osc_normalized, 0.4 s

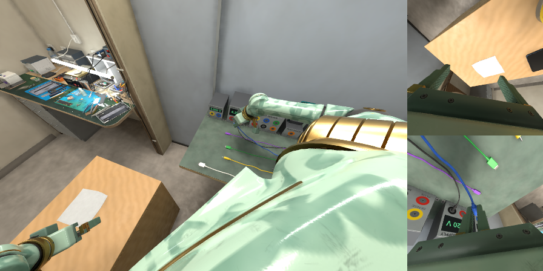R 372 -510 124, 40 -7 -92, 16 99 0, 10. L 373 239 144, 40 -8 -91, 19 98 -1, 110. Base. Head -40 51. Camera 97 -49 659, 48 -40 -78, -64 -77 0

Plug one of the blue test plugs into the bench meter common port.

[0.335, 0.038, 0.004, -0.008, -0.006, -0.447, 1.00, 0.000, 0.000, 0.000, 0.000, 0.000, 0.000, -1.00, 0.000, 0.000, 0.000, 0.000, 0.000]
